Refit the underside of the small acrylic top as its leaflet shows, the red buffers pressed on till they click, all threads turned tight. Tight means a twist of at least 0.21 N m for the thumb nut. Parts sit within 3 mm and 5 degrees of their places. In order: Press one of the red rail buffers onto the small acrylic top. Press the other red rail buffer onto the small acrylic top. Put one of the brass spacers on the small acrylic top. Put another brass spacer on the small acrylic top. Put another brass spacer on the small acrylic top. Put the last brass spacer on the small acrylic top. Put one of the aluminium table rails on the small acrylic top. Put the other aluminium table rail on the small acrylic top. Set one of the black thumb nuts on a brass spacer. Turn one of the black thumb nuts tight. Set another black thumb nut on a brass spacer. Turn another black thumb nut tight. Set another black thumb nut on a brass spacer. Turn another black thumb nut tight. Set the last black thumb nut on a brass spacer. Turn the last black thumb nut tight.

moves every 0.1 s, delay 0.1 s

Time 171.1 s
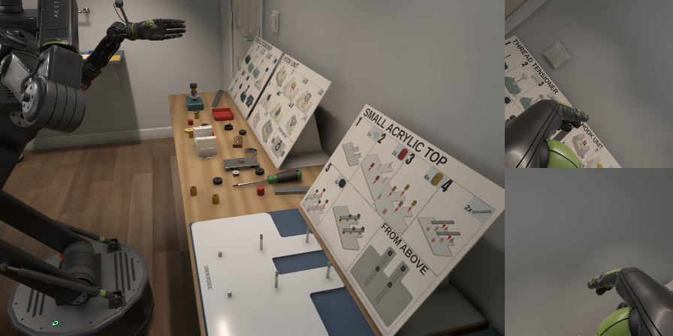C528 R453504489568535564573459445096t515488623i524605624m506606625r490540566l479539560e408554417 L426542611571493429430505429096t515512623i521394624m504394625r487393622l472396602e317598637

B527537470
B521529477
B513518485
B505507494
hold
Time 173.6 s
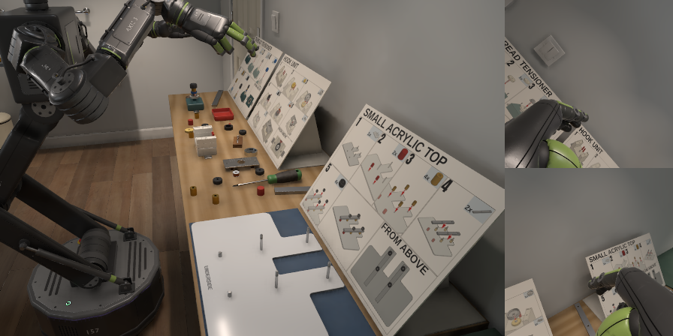C528 R491547491546580539575487436096t515488623i524605624m506606625r490540566l479539560e411555437 L439542620564493423424505436096t515512623i521394624m504394625r487393622l472396602e336598660

R522569482486506520500e510502510
R516565479485505518500e509502509
R511559478485504516500e508500508
R506551477486504514500e508500508
R502540478488504512500e506501507
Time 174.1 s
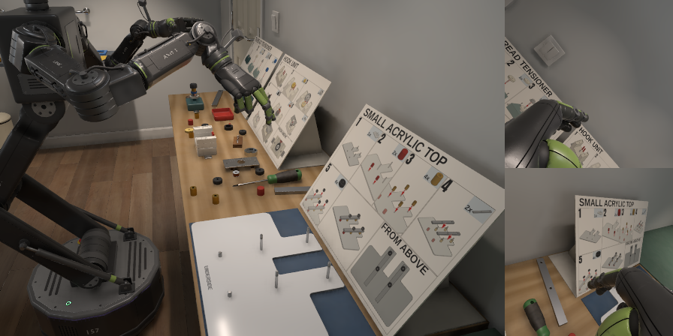C528 R500584478517598511572495431096t515488623i524605624m506606625r490540566l479539560e416556442 L439542620564493423424505436096t515512623i521394624m504394625r487393622l472396602e335598660

R500531481490503509500e505502506
R499521485492502507500e504499504
R499512491495501504500
R499504497
hold
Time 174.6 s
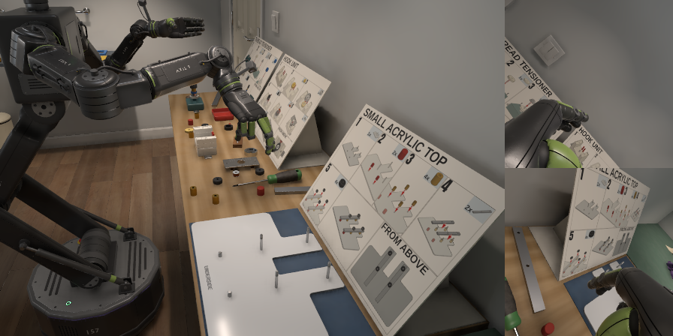C528 R500597469504600496570495429096t515488623i524605624m506606625r490540566l479539560e418556444 L439542620564493423424505436096t515512623i521394624m504394625r487393622l472396602e336598660

hold
hold
hold
R498498500
R498497500
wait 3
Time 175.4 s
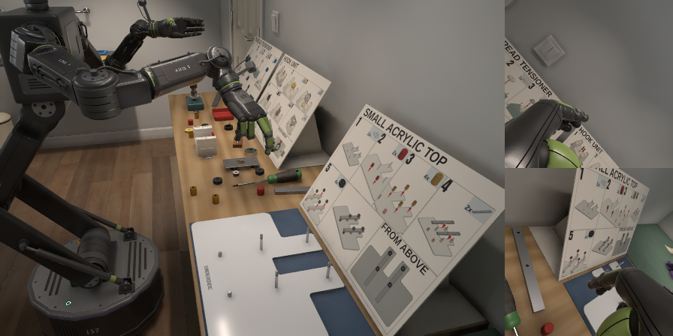C528 R500597469504600496570495429096t515488623i524605624m506606625r490540566l479539560e418556444 L439542620564493423424505436096t515512623i521394624m504394625r487393622l472396602e336598660

R502512500t500508501i500489501m500492500
R505526498t500512501i500485501m500488500
R507537497500501501500t500512501i500487500m500488500
R508539496t500512500i500489500m500488500
R506536497t500513500i500488500m500488500
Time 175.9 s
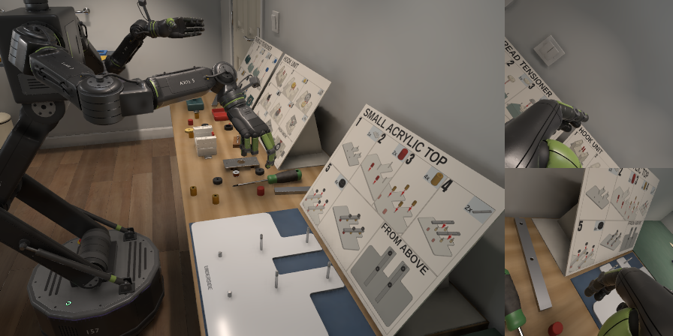C528 R502609469503600496569495428077t515500624i524590625m506594625r490540566l479539560e418560446 L439542620564493423424505436096t515512623i521394624m504394625r487393622l472396602e336598660

R503527498t500513500i500487500m500488500
R500514500t500512500i500488500m500488500
R499503500t500511500i500489500m500488500
Rt500510500i500495500m500489500
Rt500504500i500496500m501495500
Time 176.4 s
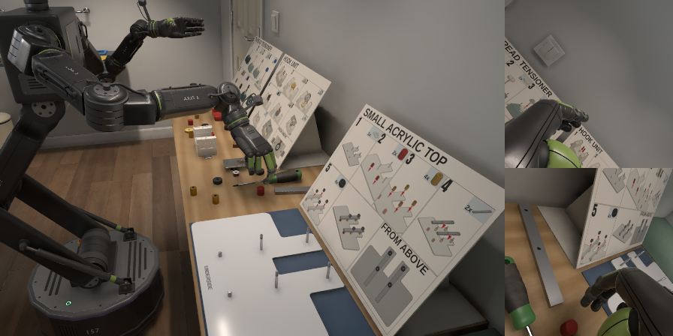C528 R504620468503600496569495428041t515518624i524572625m506575625r490540566l479539560e419565448 L439542620564493423424505436096t515512623i521394624m504394625r487393622l472396602e336598660

Rt500502500m501496500
hold
R499502500t500502500
R500509499t500508499i499496499m499496499r500500499l500501499
R500514499t500502500i500501500m499500500r500501500l500501500
R500516499500500499500i500501500m500501500
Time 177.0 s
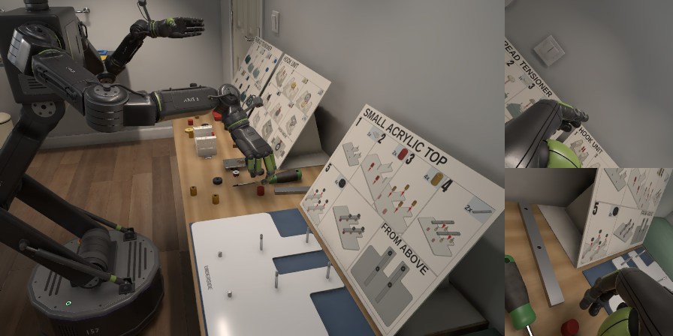C528 R504622468503600496569495428031t515524624i524569625m507569625r490540566l479539560e419566449 L439542620564493423424505436096t515512623i521394624m504394625r487393622l472396602e336598660

R499516499l500500501
R499514500e501502503
R499509500r500499500
R500503500
hold
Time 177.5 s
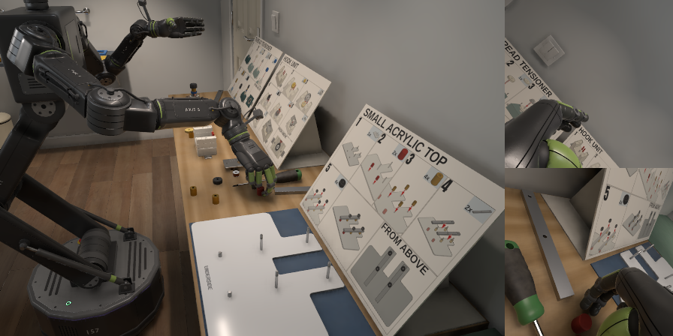C528 R504630467504600496569495428031t515524624i524570625m507570625r490541566l479539560e419568450 L439542620564493423424505436096t515512623i521394624m504394625r487393622l472396602e335598660

hold
hold
Rt500512500i500488500m500488500
hold
Rt500509500i500491500m500491500
Rt501505499i499498499m500499499r500500499l500500499
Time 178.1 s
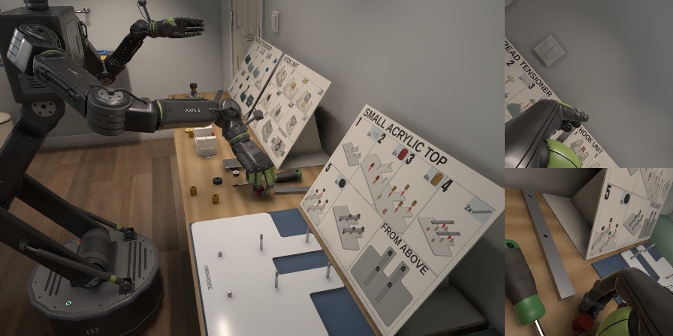C528 R505630467504600496569495428016t515531625i524562626m507562626r490540566l479539560e419568450 L439542620564493423424505436096t515512623i521394624m504394625r487393622l472396602e335598660

Rt501511496i499496498m499497497r500500497l500500497
Rt502518493i498493497m499494496
Rt501516494r500500497l501500497
Rt501515495i499490497m500492497r500500497l501501498
Rr500500497l501501498
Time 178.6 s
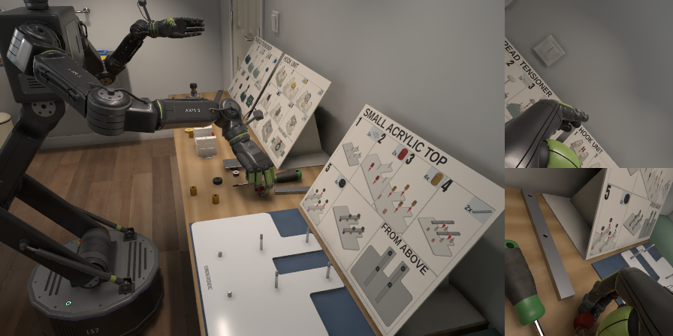C528 R505630467504600496569495428012t515534624i523562626m506561625r490540563l479539557e419568450 L439542620564493423424505436096t515512623i521394624m504394625r487393622l472396602e335598660

Rr500500497l500500498
Rr500500497l500500498
R498491499
R498477497r500501497l500501498
R495470488
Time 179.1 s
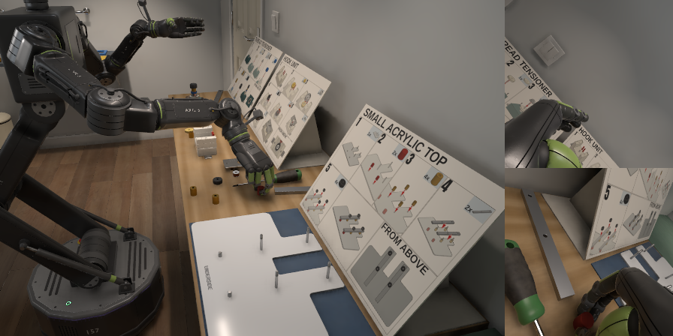C528 R504629467504600496569495428012t515534624i525561625m506560625r491540559l479540554e419568450 L439542620564493423424505436096t515512623i521394624m504394625r487393622l472396602e335598660

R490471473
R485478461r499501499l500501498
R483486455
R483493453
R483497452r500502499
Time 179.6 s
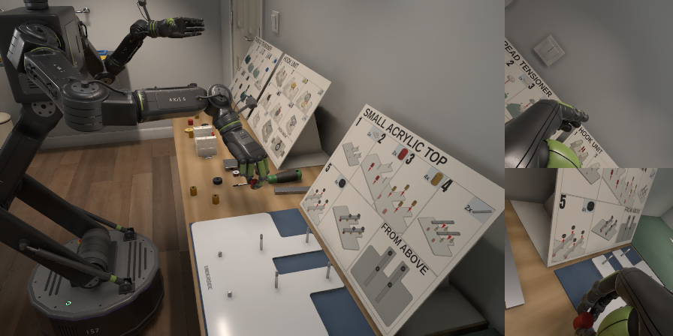C528 R499617451504600496569495428012t515534624i525561625m506560625r490541557l478542551e410561438 L439542620564493423423505436096t515512623i521394624m504394625r487393622l472396602e335598660

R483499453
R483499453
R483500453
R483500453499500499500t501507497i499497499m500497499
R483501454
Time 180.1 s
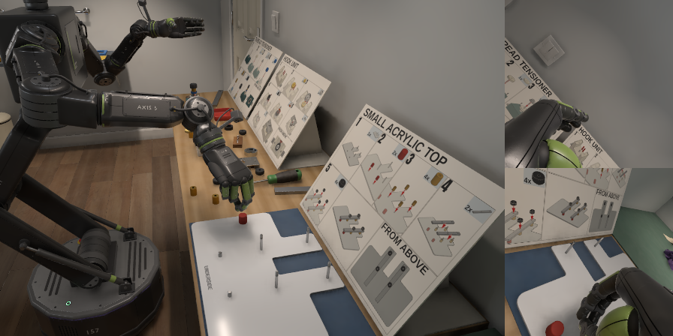C528 R490617425503600497569495428000t516545621i523554623m506554622r490543556l478542551e397555427 L439542620564493423424505436096t515512623i521394624m504394625r487393622l472396602e335598660

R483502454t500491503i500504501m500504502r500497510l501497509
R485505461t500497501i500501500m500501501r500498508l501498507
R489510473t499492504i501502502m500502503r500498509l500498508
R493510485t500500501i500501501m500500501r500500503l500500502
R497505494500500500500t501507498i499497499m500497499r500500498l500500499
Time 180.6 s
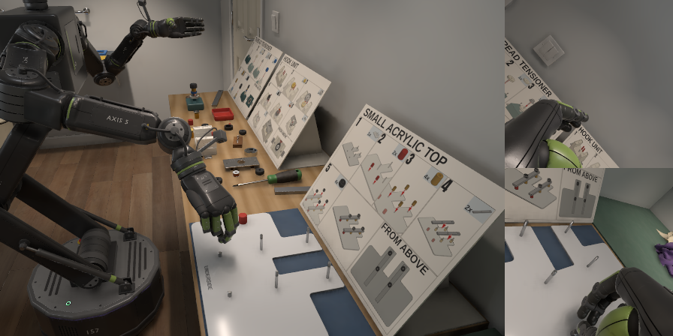C528 R482620403504600496569495428001t515540622i523556624m506556624r490540564l479539558e390551423 L439542620564493423424505436096t515512623i521394624m504394625r487393622l472396602e335598660

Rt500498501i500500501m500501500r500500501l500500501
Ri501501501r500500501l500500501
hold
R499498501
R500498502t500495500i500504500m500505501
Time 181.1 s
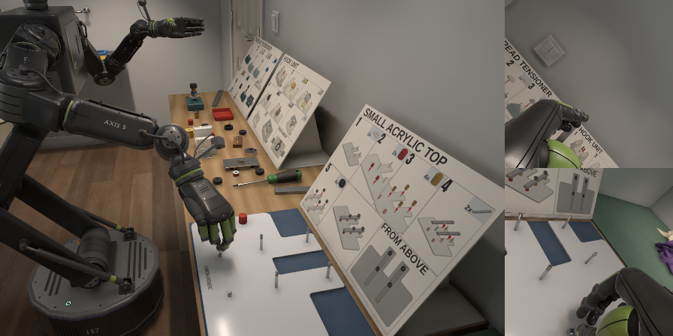C528 R482622401504600496569495428005t515537624i524557626m506557625r490540566l478539560e390551423 L439542620564493423424505436096t515512623i521394624m504394625r487393622l472396602e335598660

R503494513t500487500i500513500m500513501
R508490527m500512500
R512486539
R515484545
R516485548
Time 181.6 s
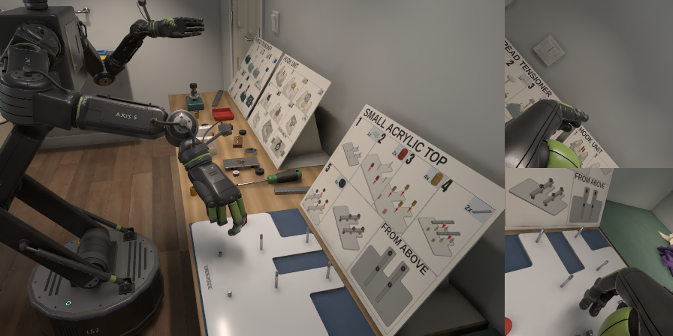C528 R486617414504600496569494428030t515525624i524570626m506570625r490540566l478539560e392552424 L439542620564493423424505436096t515512623i521394624m504394625r487393622l472396602e335598660

R515488546
R511498535
R506508522
R502509510
hold
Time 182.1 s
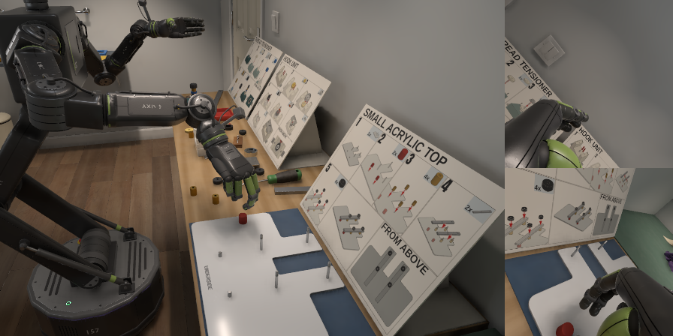C528 R493617432504600496570494428031t515524624i524570626m506570625r490540566l478539560e400557430 L439542620564493423424505436096t515512623i521394624m504394625r487393622l472396602e335598660

hold
hold
R499505501
R499513501500500501500
R499516500
R499516500
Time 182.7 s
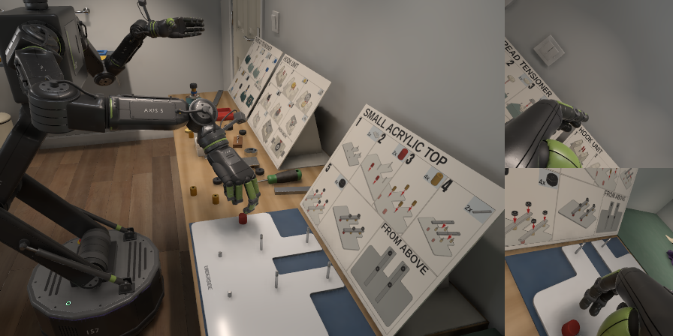C528 R493620432503600496569495428031t515524624i524570626m506570625r490540566l478539560e401559431 L439542620564493423424505436096t515512623i521394624m504394625r487393622l472396602e335598660

R499515500
R499512500
R499506500
hold
hold
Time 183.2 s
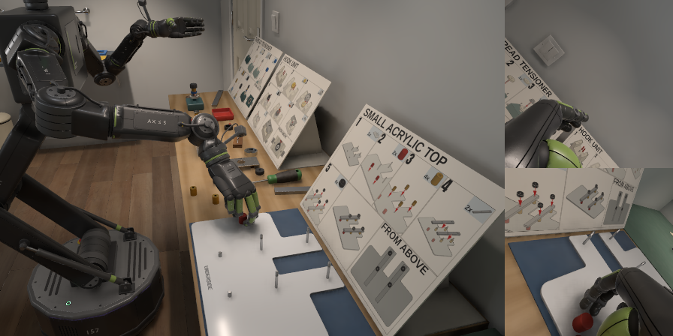C528 R493628432503600496570495428031t515524624i524570626m506570625r490540566l478539560e402562432 L439542620564493423424505436096t515512623i521394624m504394625r487393622l472396602e335598660

R499498501
Rt500507500i500493500m500495500
Rt500513500i500487500m500488500
hold
Rt500505500m500495500
Rt501503499i499496499
Rt501511496i498494498m500497498r500500498l500500498
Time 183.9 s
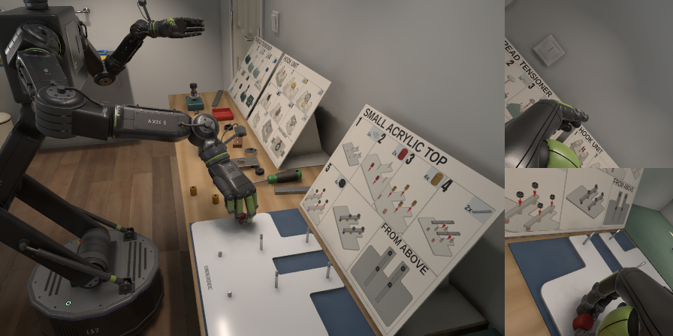C528 R493628432503600496570495428014t514532625i525560626m506561626r490540566l478539560e402562432 L439542620564493423424505436096t515512623i521394624m504394625r487393622l472396602e335598660

Rt502517494i498491497m500494497r500500497l501500497
Rt502519493i498490496m500493496
Ri498489496m499492497r500500497l501501497
Rr500500497
Rl500500498
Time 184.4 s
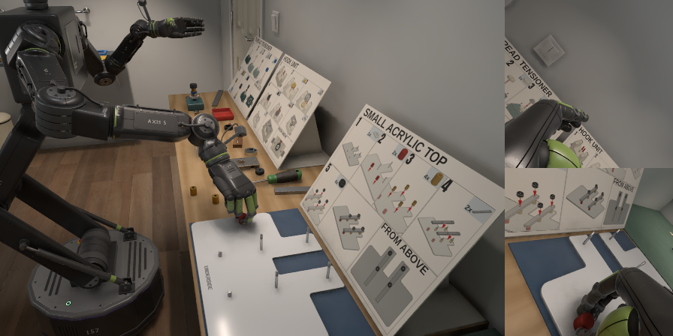C528 R493628432503600496570495428012t514534624i524560626m506561625r490540563l479539557e402562432 L439542620564493423424505436096t515512623i521394624m504394625r487393622l472396602e335598660

Rr500500497l500500498
hold
R499496500m500492496r500501497l500501498
R498485499
R496474496500501500500
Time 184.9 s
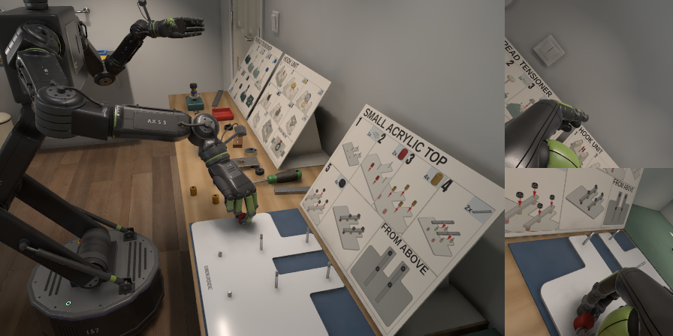C528 R493627432503600496570495428012t514534624i524560626m506560625r490541558l479540553e402562432 L439542620564493423424505436096t515512623i521394624m504394625r487393622l472396602e335598660

R490473484501503500500m500492497r499501498l500501498
R484479470500505500500
R480488463500506500500
R478495460500507500500t503517494r500502499
R478500460500507500500
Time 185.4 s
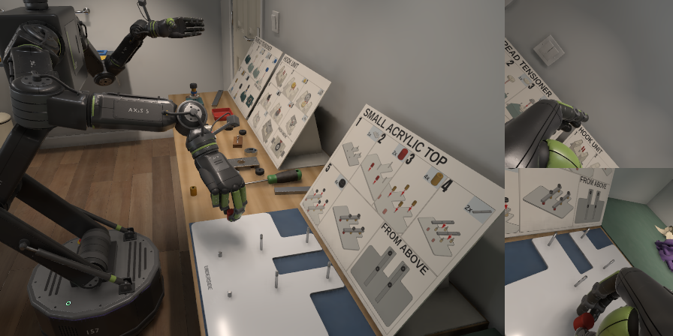C528 R486617418503600496564495423012t514534624i524560626m506560625r490542556l478542551e395555426 L439542620564493423424505436096t515512623i521394624m504394625r487393622l472396602e335598660

R480504463500506500500
R485509474500505500500
R490512484
R495508493
hold
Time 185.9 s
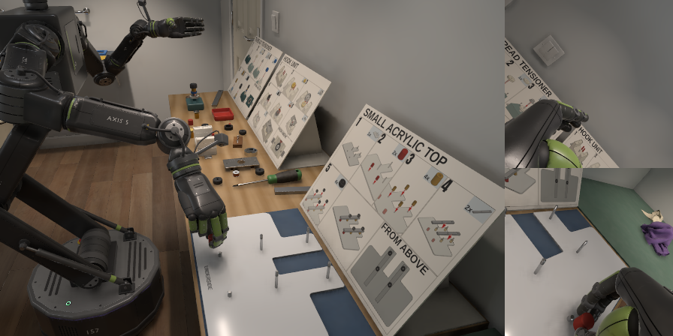C528 R478622403502600496557496418012t514534624i524560626m506560625r490543556l478542551e389551423 L439542620564493423424505436096t515512623i521394624m504394625r487393622l472396602e335598660

hold
hold
R503501501
R506504501499500499500
R507505501
R506505501499501499500
